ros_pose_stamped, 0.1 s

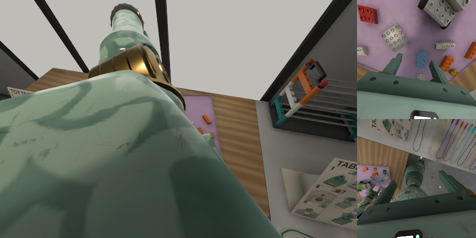R 391 -130 521, 0 0 -100, 0 -100 0, 110. L 147 403 87, 9 4 -100, 99 6 9, 71. Base. Head 73 55. Camera 61 69 684, 17 55 -82, 96 -29 0
right_pose: {position: {x: 0.3906, y: -0.1302, z: 0.5210}, orientation: {x: 1.000, y: 0.000, z: -0.002, w: 0.001}}
right_gripper: {position: 0.1100}
left_pose: {position: {x: 0.1474, y: 0.4032, z: 0.0870}, orientation: {x: 0.683, y: 0.729, z: 0.045, w: 0.018}}
left_gripper: {position: 0.0714}
base: {forward: 0.0000, left: 0.0000, turn_left: 0.000}
head: {pan: 1.277, tilt: 0.962}

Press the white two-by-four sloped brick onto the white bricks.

right_pose: {position: {x: 0.3909, y: -0.1301, z: 0.5212}, orientation: {x: 1.000, y: 0.000, z: -0.002, w: 0.001}}
left_pose: {position: {x: 0.1519, y: 0.3598, z: 0.0884}, orientation: {x: 0.710, y: 0.703, z: 0.022, w: 0.010}}
